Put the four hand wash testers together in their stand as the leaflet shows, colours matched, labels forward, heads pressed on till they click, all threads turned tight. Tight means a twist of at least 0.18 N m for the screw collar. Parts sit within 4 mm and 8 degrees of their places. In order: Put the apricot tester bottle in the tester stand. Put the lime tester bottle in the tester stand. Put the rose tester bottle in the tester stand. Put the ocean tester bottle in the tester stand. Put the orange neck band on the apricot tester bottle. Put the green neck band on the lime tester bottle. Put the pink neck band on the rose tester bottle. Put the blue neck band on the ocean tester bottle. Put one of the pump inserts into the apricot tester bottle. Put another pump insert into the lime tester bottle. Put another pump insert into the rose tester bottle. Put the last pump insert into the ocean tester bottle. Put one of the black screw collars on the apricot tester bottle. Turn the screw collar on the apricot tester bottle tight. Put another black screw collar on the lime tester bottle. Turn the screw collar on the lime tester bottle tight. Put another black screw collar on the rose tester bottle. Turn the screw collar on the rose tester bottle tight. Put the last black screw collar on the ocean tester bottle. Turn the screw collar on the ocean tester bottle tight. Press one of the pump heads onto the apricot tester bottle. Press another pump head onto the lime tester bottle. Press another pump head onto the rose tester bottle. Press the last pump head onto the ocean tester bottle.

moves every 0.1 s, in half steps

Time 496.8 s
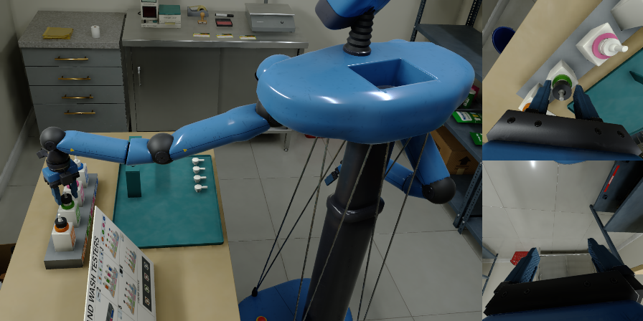C536 R617787627478585547410500457094e669718532 L373754538501600500570499571044e452702544

L500500502500480500500
hold
hold
L502498500500502500460
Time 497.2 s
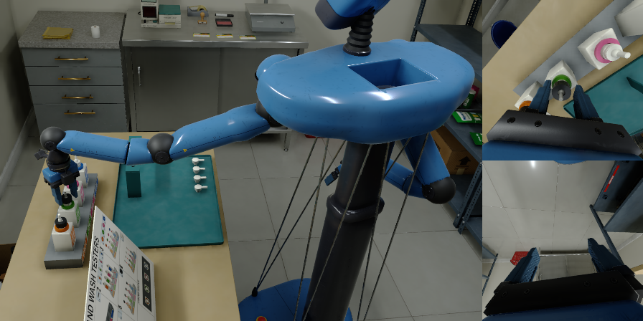C536 R617787627478585547410500457094e669718532 L373754538501600501567499574044e452703544

L502498500500500500460
L500500500500500500460
hold
hold
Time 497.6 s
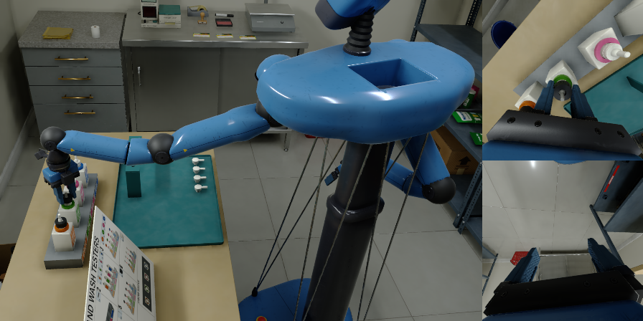C536 R617787627478585547410500457094e669718532 L373754538501600501568499574033e452703544

L500500500500500500466
L500500500500508500500
L500500500500544500500
L500500500502584500500
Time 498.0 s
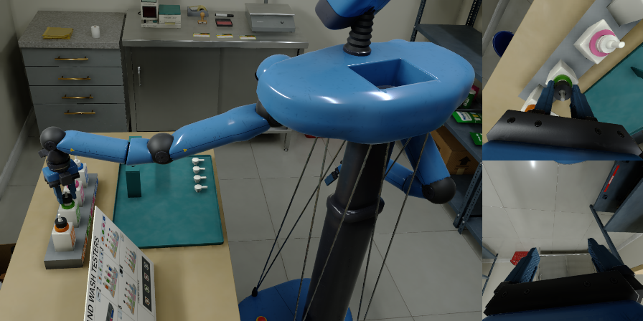C536 R617787627478585547410500457094e669718532 L373754538502600501583498555033e452702544

L500500500502600502500
L500500500502604502500
L500500500502604502500
L500500500502604502500
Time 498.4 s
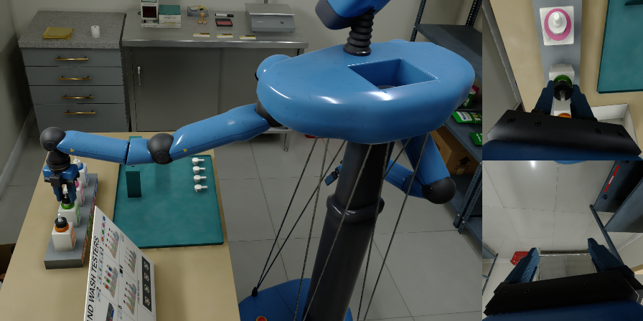C536 R617787627478585547410500457094e669718532 L373754538502600501598499479033e452702544

L500500500502604502500
L498500500502604502500
L498500502502604502500
L498500502502604502500
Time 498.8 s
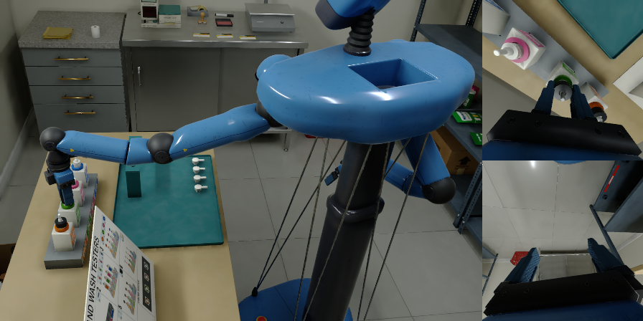C536 R617787627478585547410500457094e669718532 L373754538502600500561499421033e451702544

L498500502502604502500
L498500502502604502500
L500498502502604502500
L500498502504606501500
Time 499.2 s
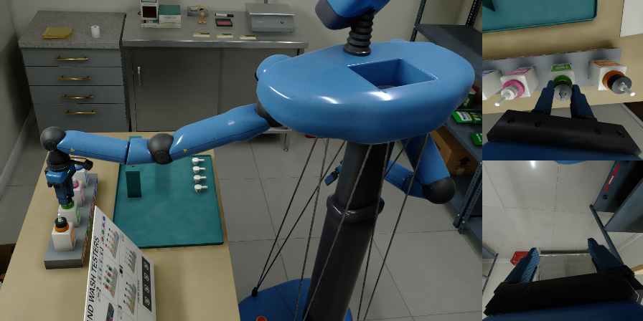C536 R617787627478585547410500457094e669718532 L373754538501600499485500401033e452703544

L500500502504604501500
L500500502504604499500
L502500502502604500500
L502500502502604500500
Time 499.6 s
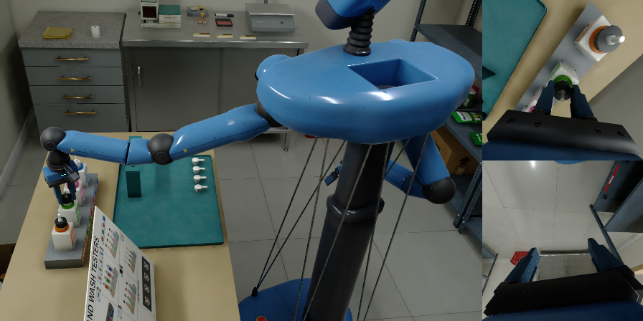C536 R617787627478585547410500457094e669718532 L373754538501600500418501442033e452703544

L500500502502604500500
L500500502502604500500
L502500502502604500500
L502500500502604500500
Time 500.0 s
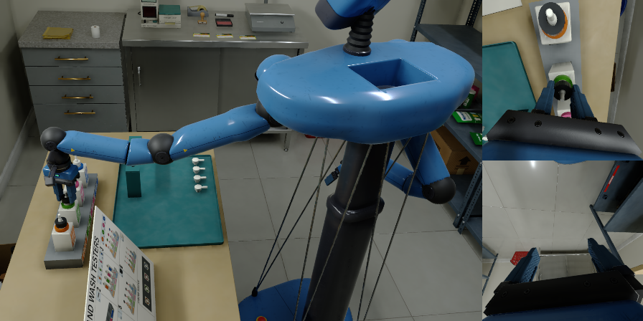C536 R617787627478585547410500457094e669718532 L373754538501600500402501519033e452703544

L500500500502604500500
L500500500502604500500
L500500500502604502500
L500500500502596502500
